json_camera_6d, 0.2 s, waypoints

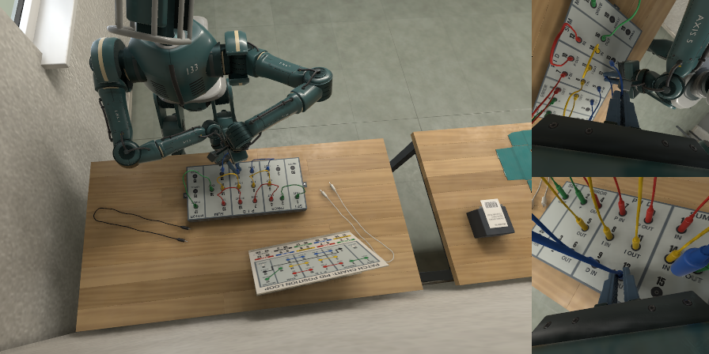R -120 -30 1260, 39 71 59, -74 62 -26, 11. L -120 -87 1060, -22 14 97, -37 -93 5, 3. Base. Camera 1243, 4 -34 -94
{"right": {"position": [-0.120, -0.030, 1.260], "rotation": [0.547, 0.334, -0.767, -0.739, 0.624, -0.255], "gripper": 0.011}, "left": {"position": [-0.120, -0.087, 1.060], "rotation": [-0.903, 0.347, -0.256, -0.371, -0.927, 0.054], "gripper": 0.003}, "base": [0.000, 0.000, 0.000]}

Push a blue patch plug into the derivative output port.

{"right": {"position": [-0.121, -0.025, 1.272], "rotation": [0.553, 0.352, -0.755, -0.740, 0.625, -0.251], "gripper": 0.000}, "left": {"position": [-0.120, -0.086, 1.061], "rotation": [-0.900, 0.351, -0.257, -0.377, -0.925, 0.055], "gripper": 0.006}, "base": [0.000, -0.001, 0.000]}
